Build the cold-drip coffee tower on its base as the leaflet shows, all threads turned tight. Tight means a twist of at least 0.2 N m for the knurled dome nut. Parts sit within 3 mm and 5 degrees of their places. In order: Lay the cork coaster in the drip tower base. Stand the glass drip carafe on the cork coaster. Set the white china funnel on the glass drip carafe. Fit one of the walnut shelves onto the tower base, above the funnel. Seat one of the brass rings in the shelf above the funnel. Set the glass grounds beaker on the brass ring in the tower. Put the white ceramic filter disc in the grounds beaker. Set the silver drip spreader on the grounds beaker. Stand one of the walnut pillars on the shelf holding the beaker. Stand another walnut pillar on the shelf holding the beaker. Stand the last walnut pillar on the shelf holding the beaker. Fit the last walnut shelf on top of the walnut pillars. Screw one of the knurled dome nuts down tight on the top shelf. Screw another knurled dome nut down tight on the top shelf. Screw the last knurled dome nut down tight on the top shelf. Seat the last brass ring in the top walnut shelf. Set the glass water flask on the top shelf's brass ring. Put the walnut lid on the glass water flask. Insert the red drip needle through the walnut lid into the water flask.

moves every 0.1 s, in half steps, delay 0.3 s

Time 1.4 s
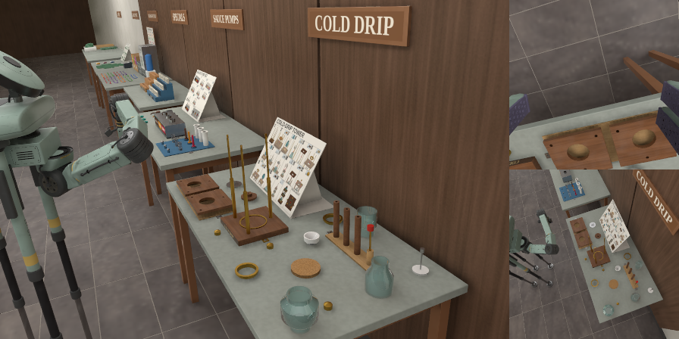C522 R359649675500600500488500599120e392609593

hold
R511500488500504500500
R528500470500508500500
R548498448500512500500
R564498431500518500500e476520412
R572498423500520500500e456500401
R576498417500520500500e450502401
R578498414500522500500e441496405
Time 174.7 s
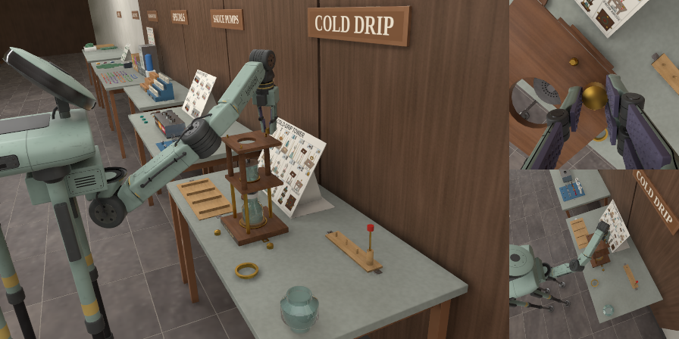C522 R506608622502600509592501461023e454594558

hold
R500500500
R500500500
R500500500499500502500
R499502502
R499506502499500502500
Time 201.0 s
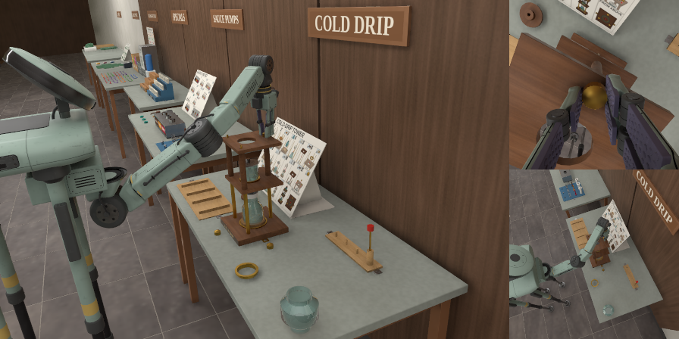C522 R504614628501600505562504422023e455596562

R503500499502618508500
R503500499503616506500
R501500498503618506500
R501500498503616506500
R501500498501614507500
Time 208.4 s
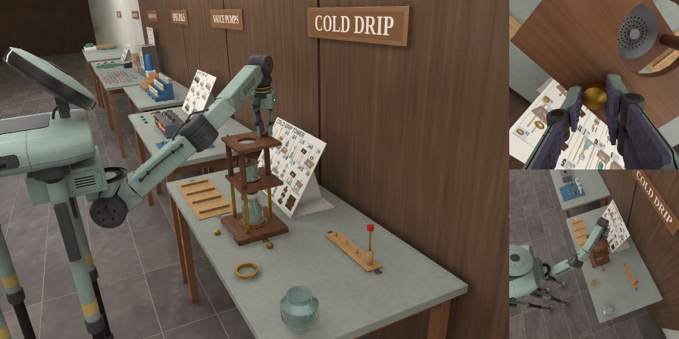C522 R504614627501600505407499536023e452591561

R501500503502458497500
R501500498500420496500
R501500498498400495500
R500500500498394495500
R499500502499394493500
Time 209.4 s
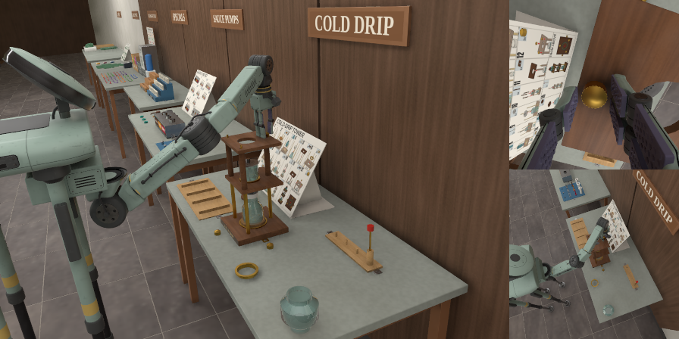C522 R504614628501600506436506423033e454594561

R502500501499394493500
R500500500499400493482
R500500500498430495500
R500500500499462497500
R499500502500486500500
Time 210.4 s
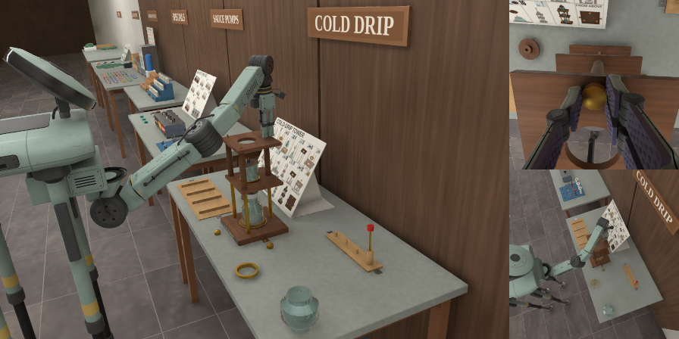C522 R505614628501600506540505409023e455596562

R500500500502582505500
R497500501501604507500
R500500500502604505500
R500500500503604506500
R500500500503596506500
R499500502502570505500
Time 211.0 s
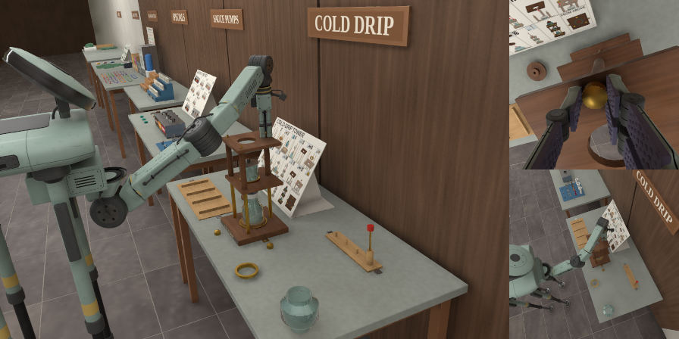C522 R504614628501600505486505401024e454595562

R500500500501540503500
R500500500502516501500
hold
R500500500500502500500
hold
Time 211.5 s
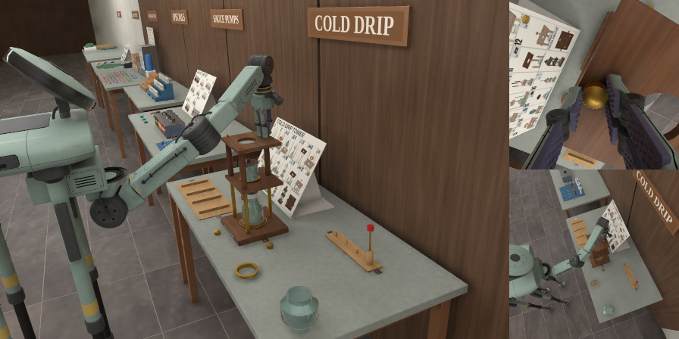C522 R504614628501600506432505427024e454594561

R500500500500502500512
hold
hold
hold
R500496500
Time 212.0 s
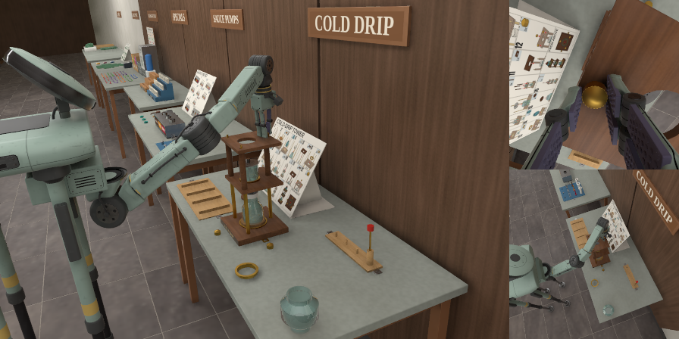C522 R504614628501600506431505428031e454594561

R500476496500498500500
R501458489503496499500
R507462472513488498500
R515480451517480498519e513506432
R521494429517472498500
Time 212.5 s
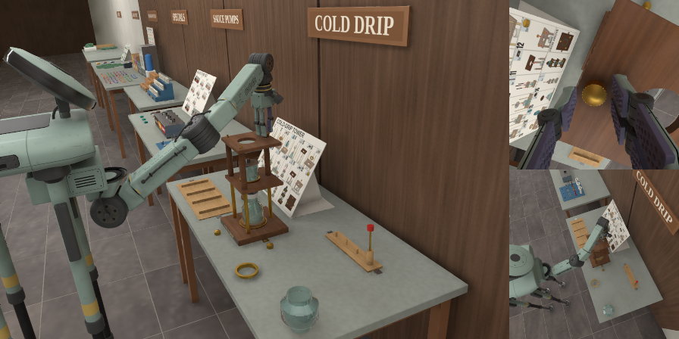C522 R505609627501600507432506427036e452592563

R521500420515468497500
R519506412512464495500
R519510412508462493500
R519520412504462493500
R516530422499462493500
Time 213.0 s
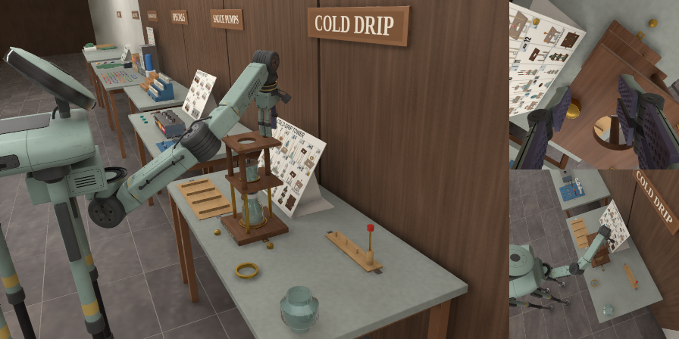C522 R509607609501598521452519414055e455595542

R511542431497462494500
R505552446497462494500
R500564459497462494500
R495570472496462495500
R492572482496464495500
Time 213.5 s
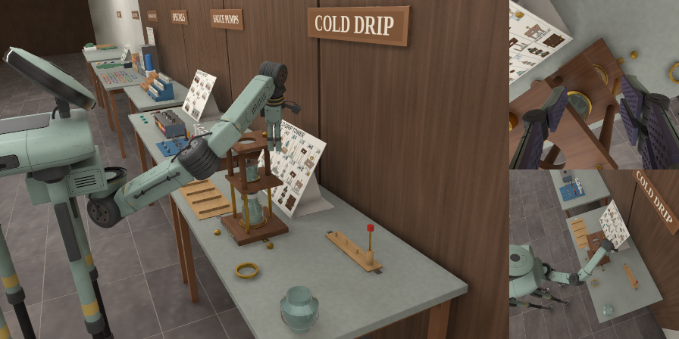C522 R512616590500598522486521403055e456602524

R489576487494462494500
R488578489497462494500
R487578490497462494500e494526465
R487578490496464495500e492520468
R486578492496462495500
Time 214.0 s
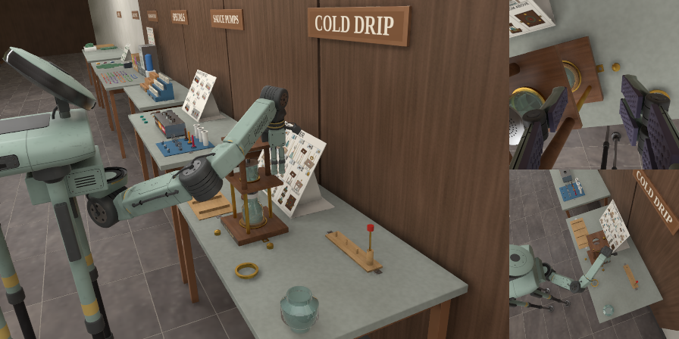C522 R510636585499598518521518404055e457614513

R488580493496462495500
R489580491497462494500
R486578492497462494500
R486580492495462493500
R488580493494462494500
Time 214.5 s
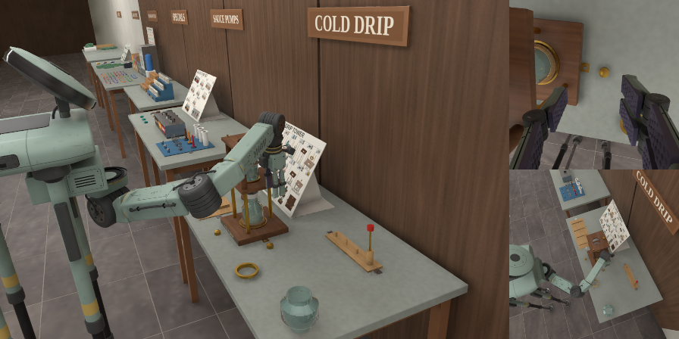C522 R507656583499599514553512416055e456622506

R487580495496462495500
R488580493496462495500
R488580493497464494500
R487580495497464494500
R488574498496468495500
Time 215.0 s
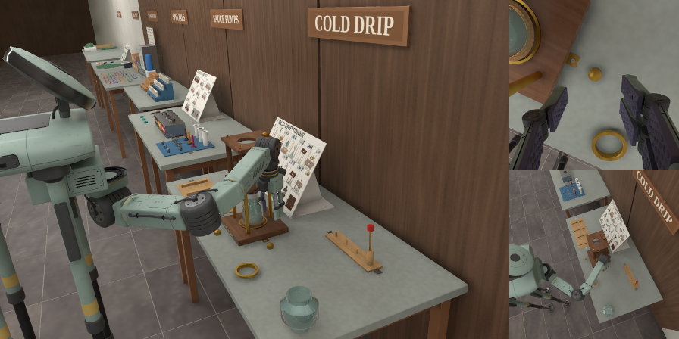C522 R504677581500600509579506439055e455633501

R491560500497476496500
R494544499497484496500
R497522498499492497500
hold
hold
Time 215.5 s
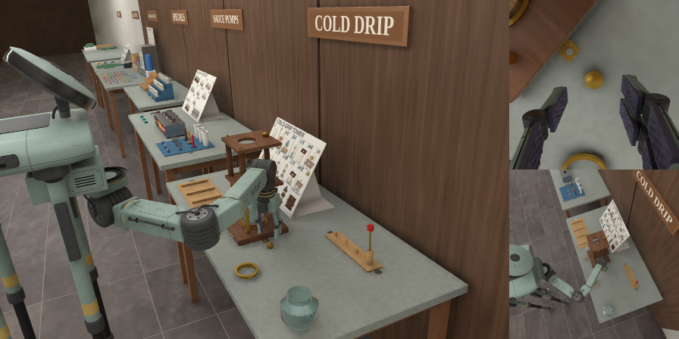C522 R501695580502600506592501460055e454641499

hold
R501516503
R501532503
R501540503
R501540503e501528503
R501534503
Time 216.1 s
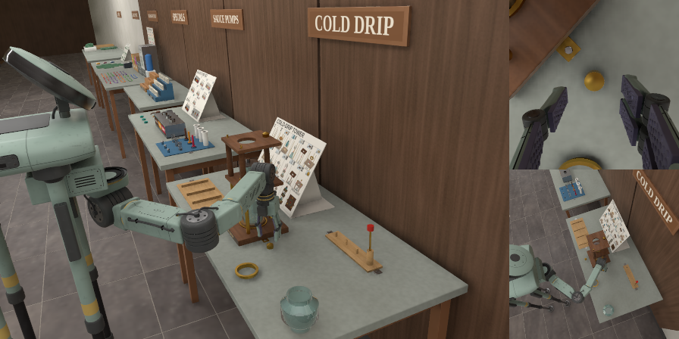C522 R501698581503600507592500462055e454643499

R501528503
R502516501
hold
hold
R500500500500500500461
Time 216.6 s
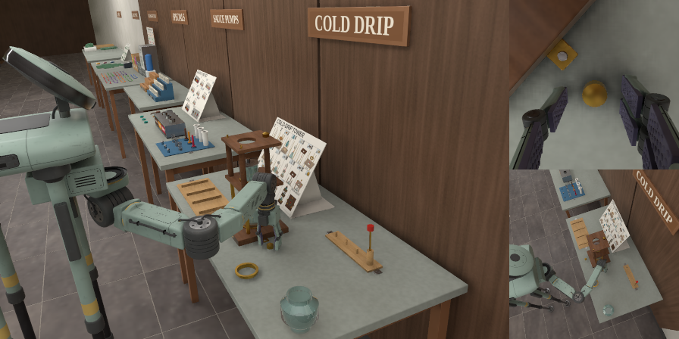C522 R501706581502600506592500462055e454648499

hold
hold
hold
hold
hold
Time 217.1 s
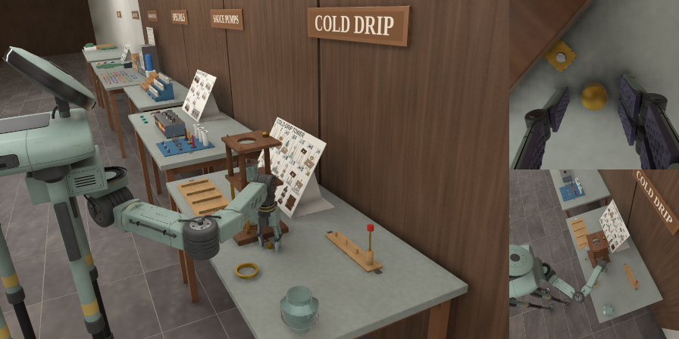C522 R501707581503600506592500462044e454648499

hold
hold
R500496500
R500478500
R500456500
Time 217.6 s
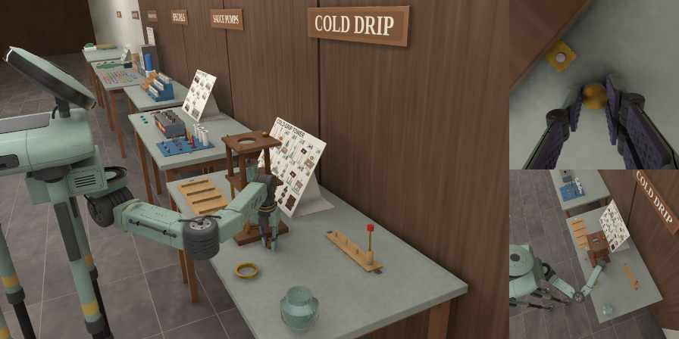C522 R501707581503600506592500462024e454648499

R500452500
R500458500500500500490
R500476500
hold
hold
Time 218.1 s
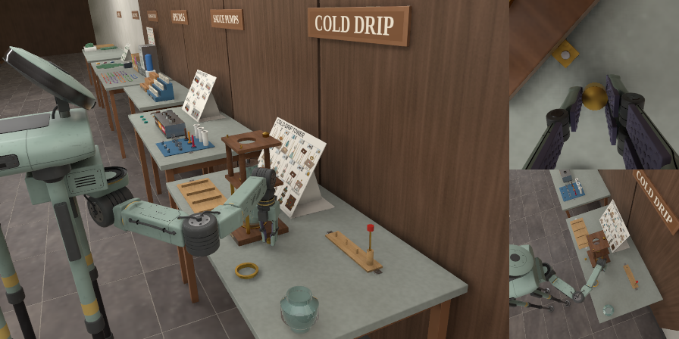C522 R501699581503600507592500462023e455643499

hold
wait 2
R501474494500498500500
R504446489
R506416485502496501500
R506404485503494504500
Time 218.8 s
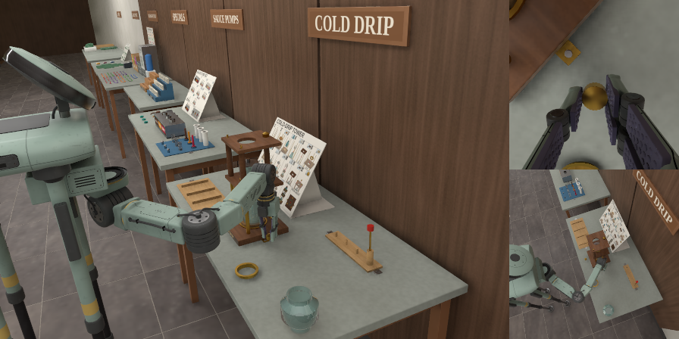C522 R501697581503600506592500462023e455642499

R505390487502492501500
R502390492500492500500
R500388496500492500500e492432510
R497386501500492500500e492420518
R496386507500492500500e492426523
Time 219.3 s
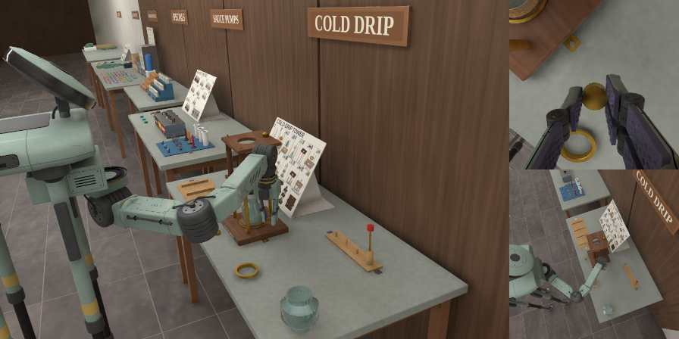C522 R502673577502600508594501466023e453629499

R495386513501490498500
R492390518501490498500
R489390524501488498500
R485392531501488498500
R482394536502488497500
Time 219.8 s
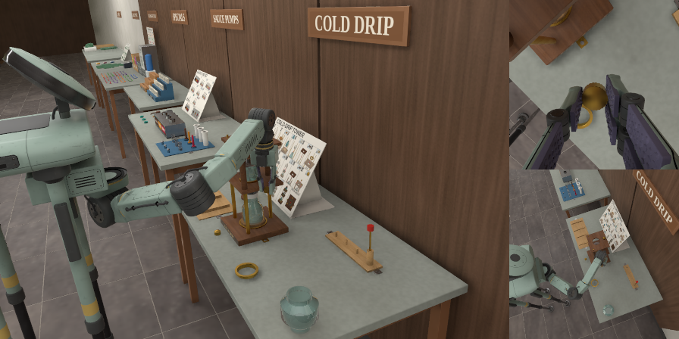C522 R501643579502600509597501474023e452611505

R477400546503486495500
R472408558505484496500
R461432574505484498500
R452454587505484498500e512482561
R444478593503484499500e515494559
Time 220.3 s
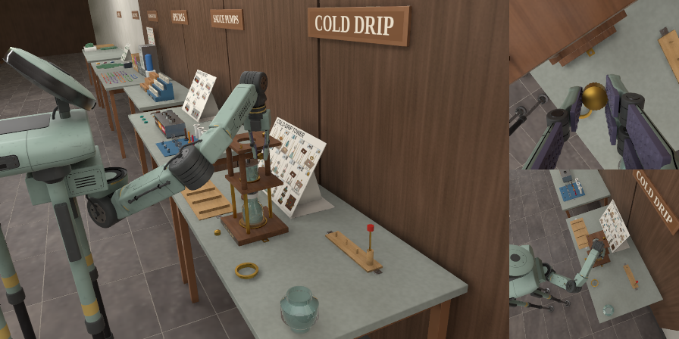C522 R497615588503599511599498486023e451598518

R438494596501482503500
R434502594498482503500
R433506591496484503500
R436508586495484502500
R442510575492486502500
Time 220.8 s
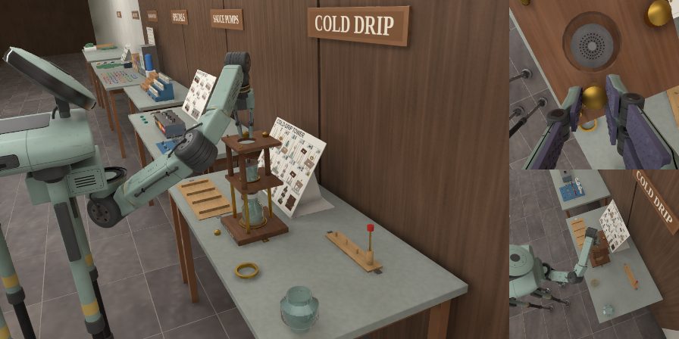C522 R483607612501599513600499501023e454594534

R457512556495490502500
R473514536496496500500
R489510517497498501500
hold
hold
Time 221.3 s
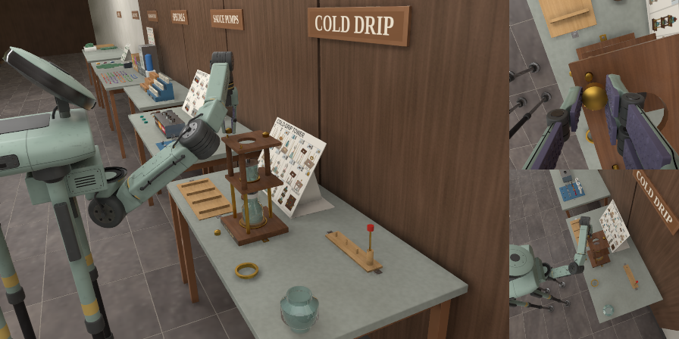C522 R469609631499600507599500513023e454593550

hold
hold
R500502500
R500504500
R500506500
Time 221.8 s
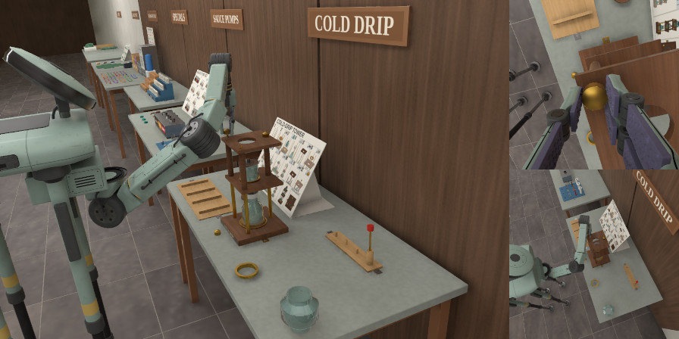C522 R468610632498600506599501513023e454593550

R500508500
R500508500
R500508500
hold
hold
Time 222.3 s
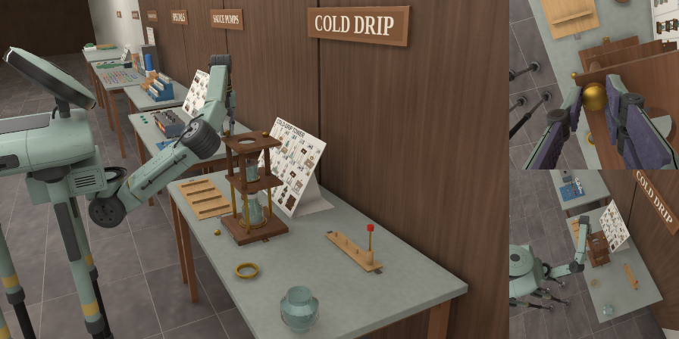C522 R468612632498600506599501513023e455593550

hold
R500504500
R500508500500506500500
R500508500499542502500
R499504502499582506500
R499504502498604508500e495494497
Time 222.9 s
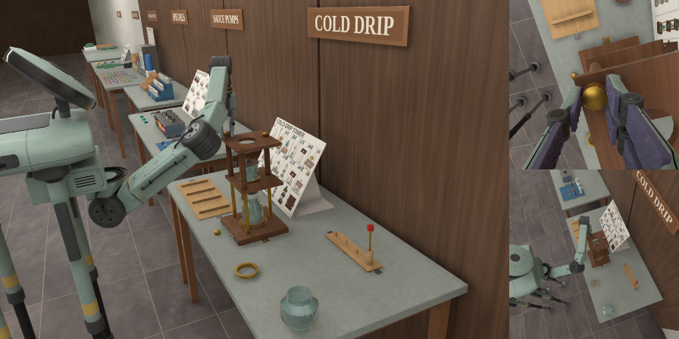C522 R468613632498600506599501513023e455594549

R500504500498608508500e500500500
R502504501500610509500e503506502
R502504501500610509500e501500498
R502504501499608511500e502504501
R502504501500608509500e506508501
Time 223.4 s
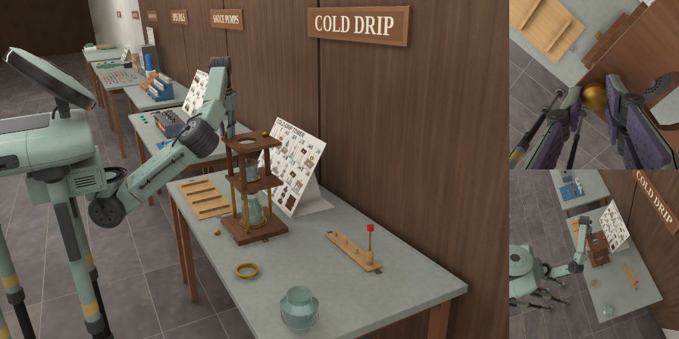C522 R468613632500600506580504440023e453592548

R502504501500608509500e504506497
R502504501500608509500e504504497
R502504501500606509500e500502496
R502504501499610506500e501504498
R502502501499606506500e499500497
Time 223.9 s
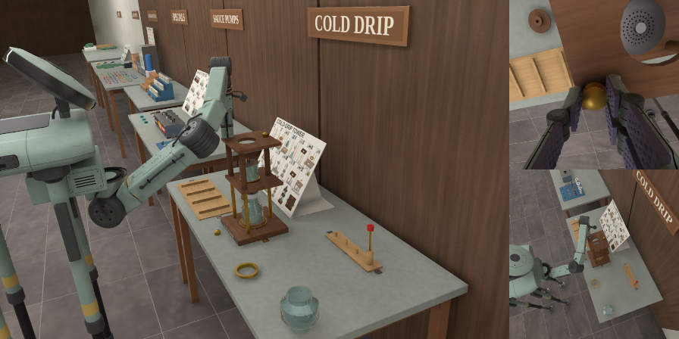C522 R468614632499600506496506400023e454592549

R503502499498608508500
R503502499500610509500e490486492
R501502498498602508500e496494495
R500502500499572506500
R500502500498538503500e500500500
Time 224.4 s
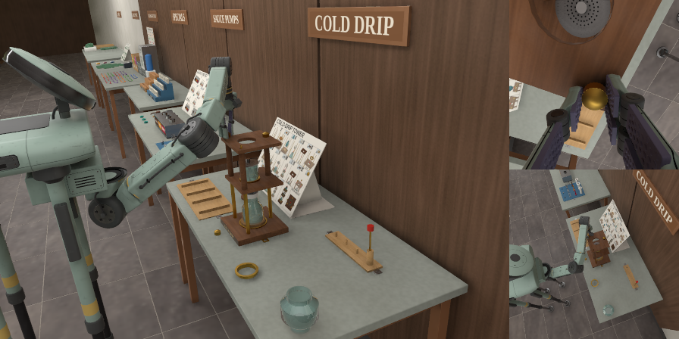C522 R468614632499600507416502447023e452590548

R500502500499516502500
hold
hold
R500502500499500502510
R500502500499492502500
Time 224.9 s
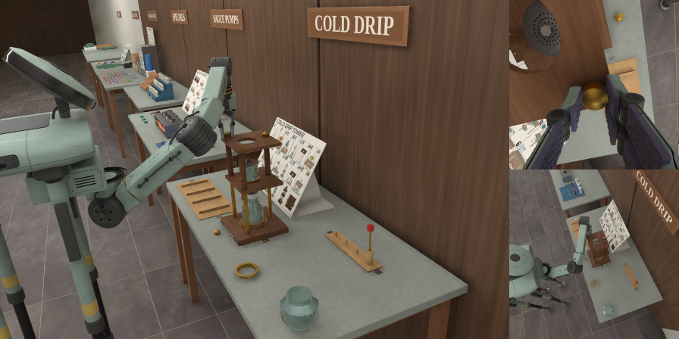C522 R468614632499600507401500490023e452590547

R500500500501454498500
R500500500503412495500
R500500500502390492500
R500500500502388492500
R500500500502388492500e520534518
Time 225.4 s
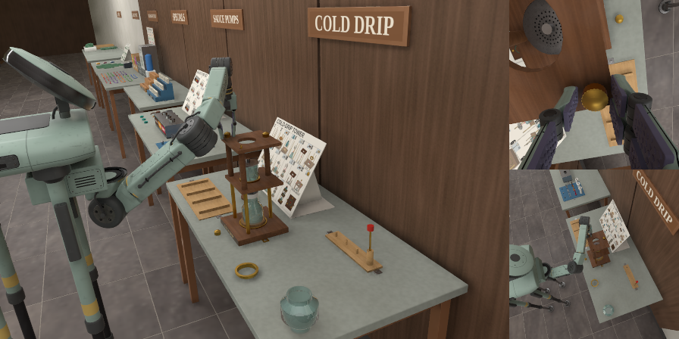C522 R468614632499600507405501468033e454592548

R500500500502384492500
R500502500502384492500e509516512
R500500500500386491500e501500503
R498500499500386491500e499496502
R499500502502386492500e500498500
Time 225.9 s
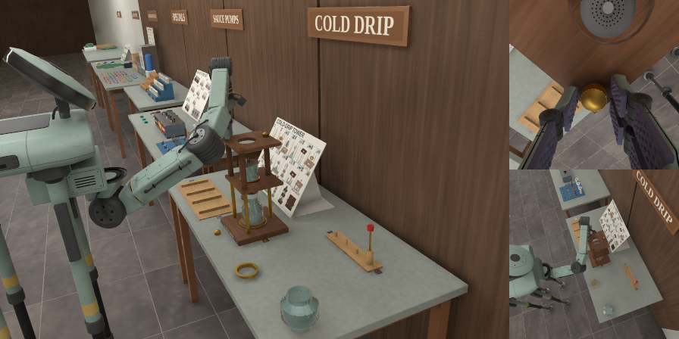C522 R468614632498600507479507403033e458600551

R500502500502384492500e500500500
R500500500502384492500e500500500
R500500500502386492500e500498500
R500498500502386492500e500498500
R500500500502386492500e500500500
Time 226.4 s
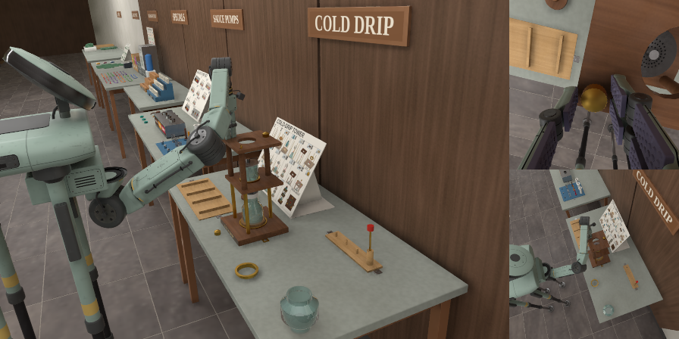C522 R468614632499600507573506432033e458600551

R500500500501386494500e499500502
R500500500502384492500e499498502
R500500500502386492500e500498500
R498500499502386492500e500500500
R500500500502384492500e500500500
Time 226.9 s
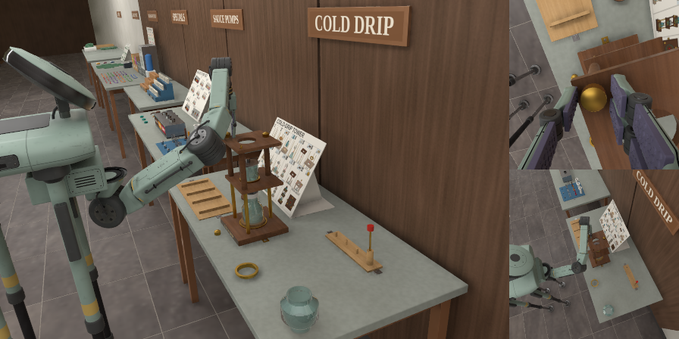C522 R468614632498600506596500529033e458599551

R500500500502384492500e500500500
R500500500502384492500e500498500
R500500500502386492500e500500500
R500500500502386492500e500500500
R500500500502386492500e500500500
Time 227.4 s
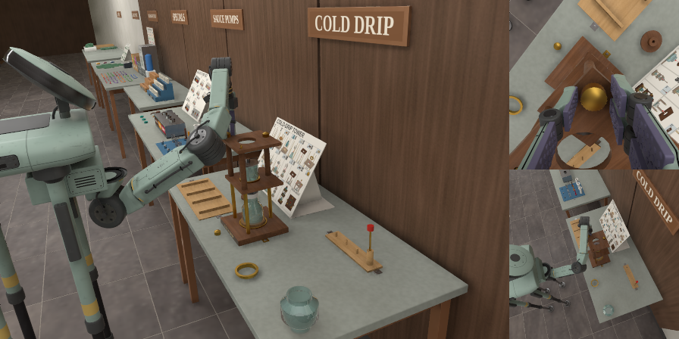C522 R468614632498600507523494597033e458599551

R500500500502386492500e500500500
R500500500502384492500e500500500
R500500500502392492482e501500503
R500500500501422494500
Re498498499
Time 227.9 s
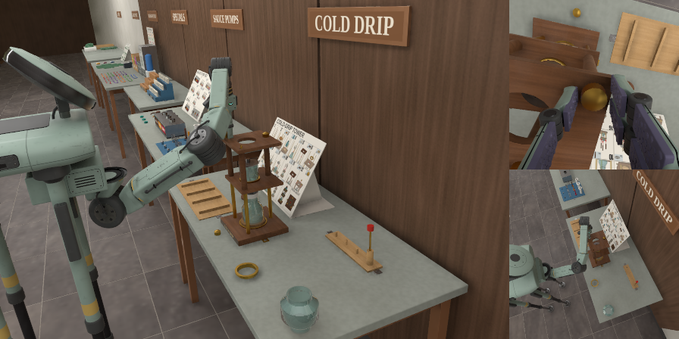C522 R468614632498600507428494569033e458599551

R500500500499530502500
R499500502499584506500
R499500502498610508500
R499500502498614508500
R500500500500616509500
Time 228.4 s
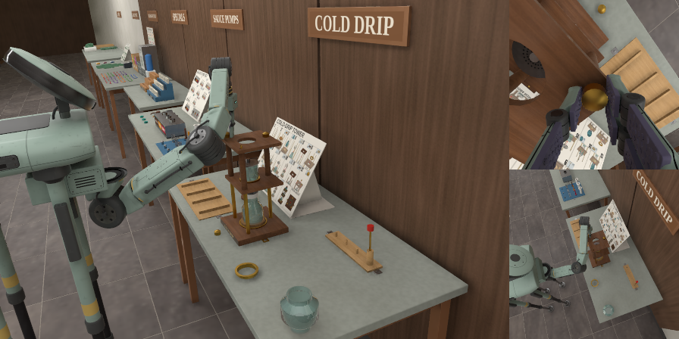C522 R468614632499600506413496548024e457597550

R502500501500618509500e490486492
R502500501500616509500e501500498
R502500501500614509500e501502498
R502500501501614507500e502500497
R502500501499616506500e499498497
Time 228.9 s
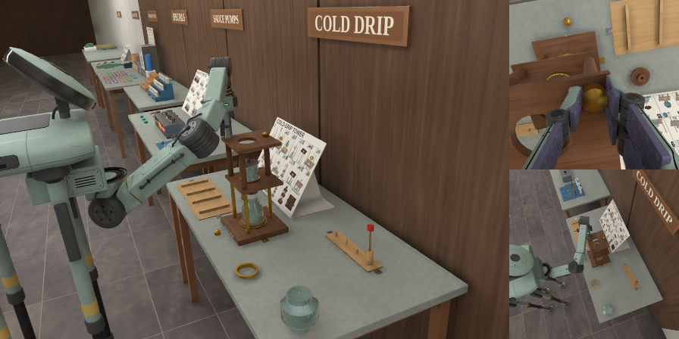C522 R468614632499600505498495600023e454592549

R502500501499616506500e503504499
R500500500499616506500
R501500498500614509500e501502498
R501500498500616509500e503504499
R501500498497616510500e503506502
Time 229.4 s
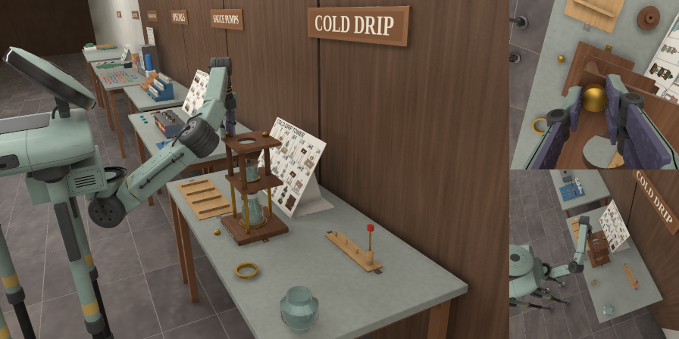C522 R468614632499600506585498553023e453592548

R500500500497618510500e503504502
R500500500497616510500e500502500
R498500499499618511500e500502500
R498500499500616509500e499500497
R498500499500614509500e505506498
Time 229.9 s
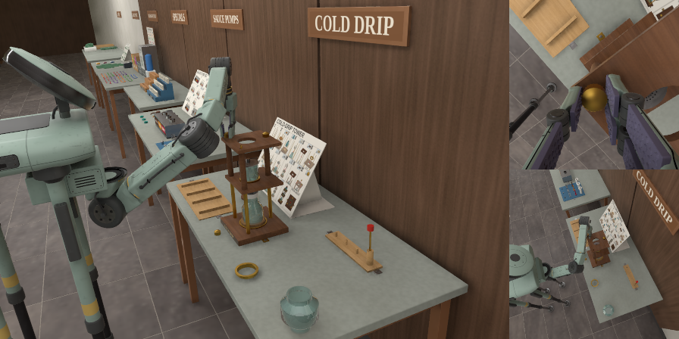C522 R468614632499600506588504452023e454592548

R498500499500616509500e499498497
R498500499499616511500e501502498
R498500499500618509500e501502498
R498500499500614509500e503504499
R497500501500616509500e503506499
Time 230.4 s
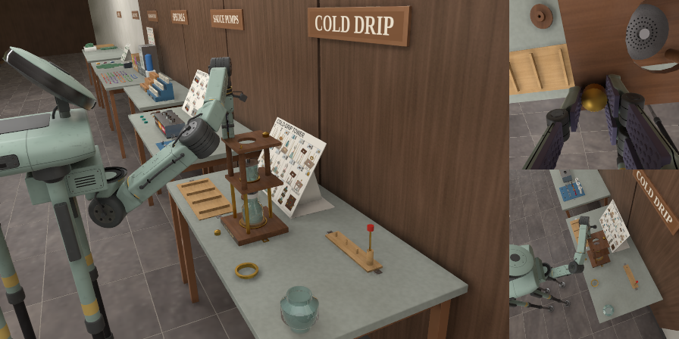C522 R468614632499600506502506400023e453592548

R497500501500614509500e500500500
R497500501498614508500
R499500502498610508500e489484496
R499498502499576506500
R499498502500540504500e502500501
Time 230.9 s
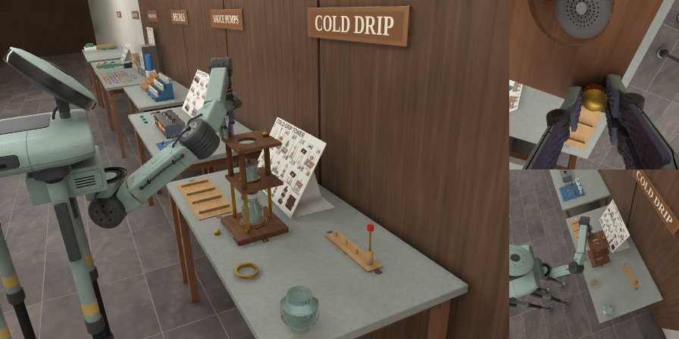C522 R468614632499600507415503448023e453591547

R499498502501516503490
hold
hold
hold
hold
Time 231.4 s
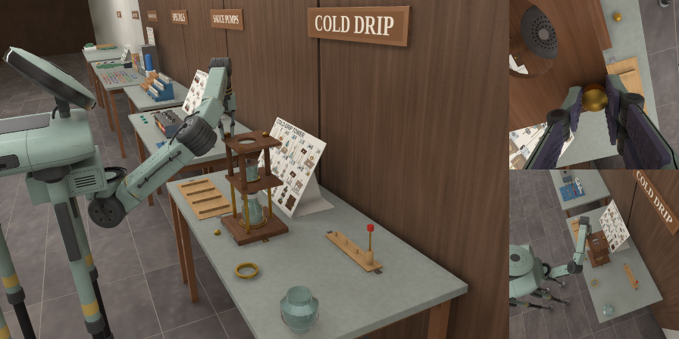C522 R468614632499600506400500494023e452590547

R499498502501500503510
R499498502502492501500
R499500502501452498500
R500500500501410494500
R500500500501390494500
R500500500502386492500e521536516
